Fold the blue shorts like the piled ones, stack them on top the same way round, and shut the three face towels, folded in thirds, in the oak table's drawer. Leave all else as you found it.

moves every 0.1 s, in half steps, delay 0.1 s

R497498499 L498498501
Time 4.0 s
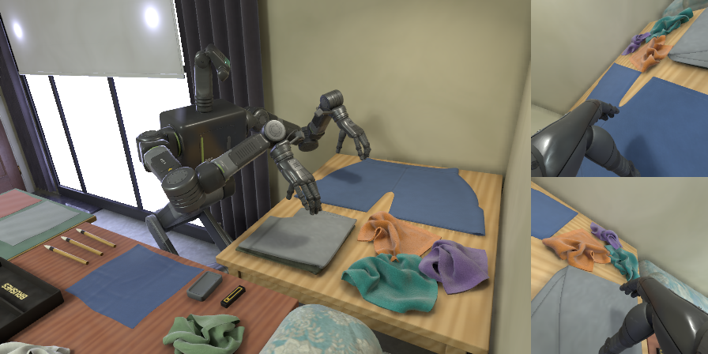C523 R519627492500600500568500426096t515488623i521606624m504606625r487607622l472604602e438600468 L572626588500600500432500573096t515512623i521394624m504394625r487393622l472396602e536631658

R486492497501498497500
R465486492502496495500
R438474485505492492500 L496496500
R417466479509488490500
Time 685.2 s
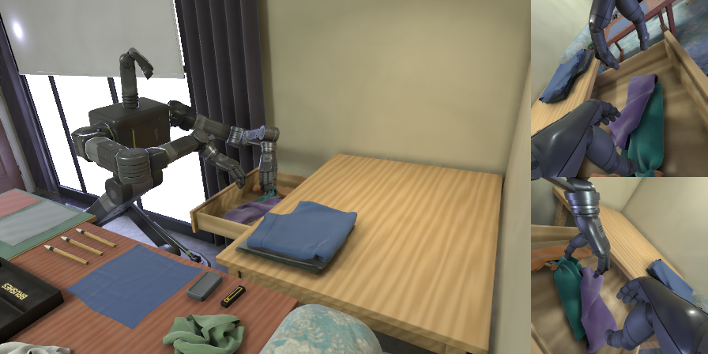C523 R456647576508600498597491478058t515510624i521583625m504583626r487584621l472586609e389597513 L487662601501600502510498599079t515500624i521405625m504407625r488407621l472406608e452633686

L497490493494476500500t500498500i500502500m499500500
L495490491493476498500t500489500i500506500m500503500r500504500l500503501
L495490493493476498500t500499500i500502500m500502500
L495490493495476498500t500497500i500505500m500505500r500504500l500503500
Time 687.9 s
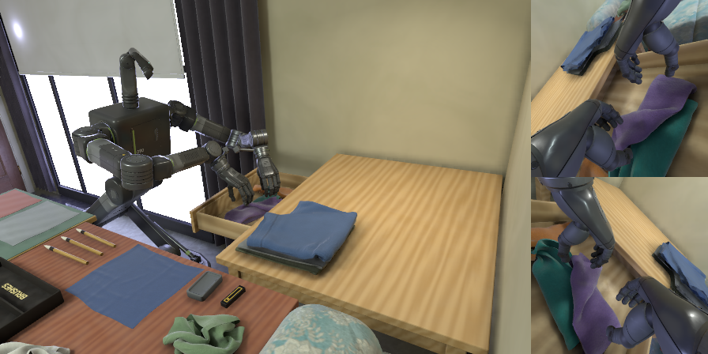C523 R464662567496600502594505467047t515517624i521578625m504579625r487580621l473582610e390605516 L486665593497600508468492594047t515484624i521423625m504421625r487421621l473419609e452635680

R517538478503508507500t500501500i500499500m500500501 L500514489514504503500
R512526482502508506500t500497500m500499500 L499510492510502503500
R507514491
hold
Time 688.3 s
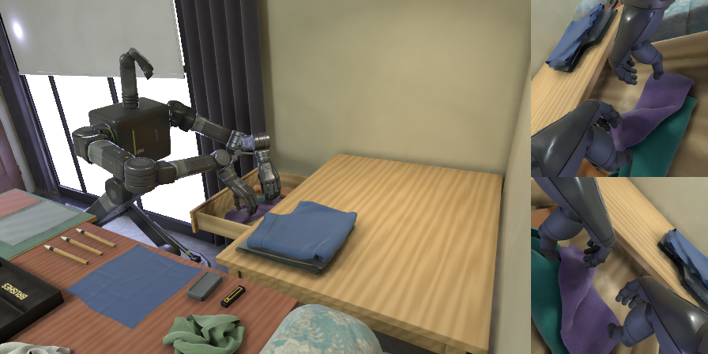C523 R467669564491599504592510463043t515519624i521576625m504578626r487578621l473580610e391607517 L486668591495599516470483594047t515484624i521423625m504422625r487422621l473420609e453635676

L497496499
hold
hold
R497502499 L497502499
R497508499 L497508499
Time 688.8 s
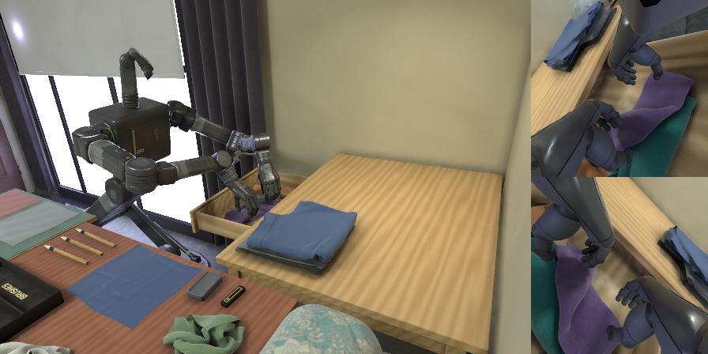C523 R468670563490599504592510462045t515517624i521577625m504577625r487578621l473580610e391608517 L486668591495598517470483594047t515484624i521423625m504422625r487422621l473420609e453635675

R497518499 L498514501
R497522499 L498518501
R497524499 L497520499
R497524499 L497520499
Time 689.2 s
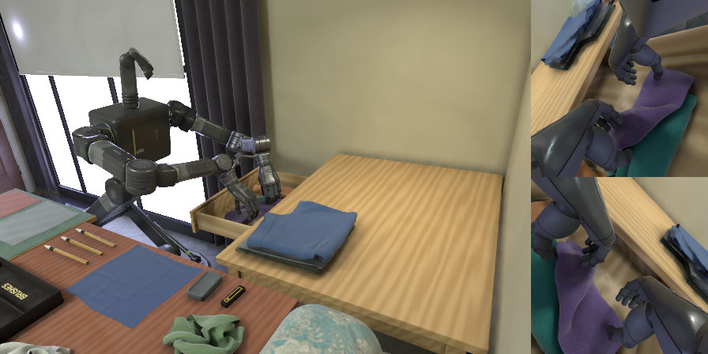C523 R467674563490599504592510462045t515517624i521577625m504577625r487578621l473580610e391609518 L486671591495598517470483594047t515484624i521423625m504422625r487422621l473420609e453636675

R498524501 L497520499
R498524501 L498520501
R498520501 L498516501
R497516499 L498512501
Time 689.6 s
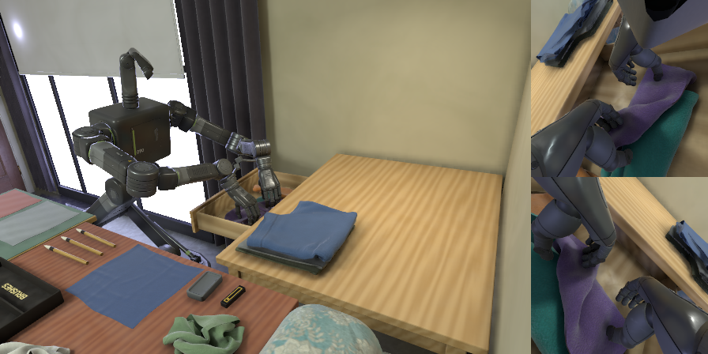C523 R468679563490599504592510462046t515517624i521577625m504577625r487578621l473580610e391612519 L486676591495599516470483594047t515484624i521423625m504422625r487422621l473420609e451638676

R497510499 L498508501
hold
hold
hold
hold
